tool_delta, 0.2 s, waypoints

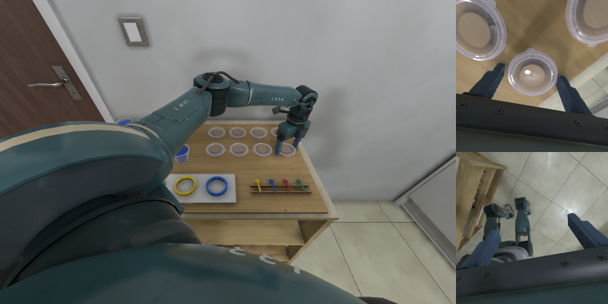R 366 121 -92, 0 100 0, 71 0 -71, 110. L 234 431 484, -1 100 -1, 88 1 47, 85. Base. Head 45 43. Camera 458, 0 68 73, 100 0 0

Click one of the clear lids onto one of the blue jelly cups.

R500500500 L500500500500500500490 B500500500
